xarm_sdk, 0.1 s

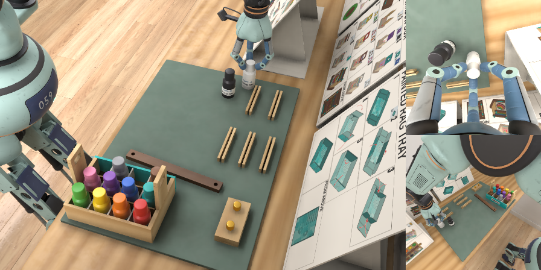R 556 218 90, 1 1 -100, 71 71 1, 28, tips 0 -22 146, 19 11 146, -19 11 146. Base. Camera 676 -772 821, -17 68 -72, 97 26 2
arm.set_servo_cartesian([556.1, 217.7, 90.3, 179.4, -0.1, 135.1])
arm.set_gripper_position(169)
arm.move_thumb(0.0, -22.2, 146.4)
arm.move_index(19.4, 11.3, 146.2)
arm.move_middle(-18.9, 10.8, 146.4)
base.move(0.0, 0.0, 0.0)

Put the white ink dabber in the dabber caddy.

arm.set_servo_cartesian([556.4, 217.5, 90.0, 179.3, -0.1, 135.1])
arm.set_gripper_position(130)
arm.move_thumb(0.0, -18.2, 146.4)
arm.move_index(15.4, 9.3, 146.2)
arm.move_middle(-16.4, 9.3, 146.9)
base.move(0.1, 0.1, 0.0)
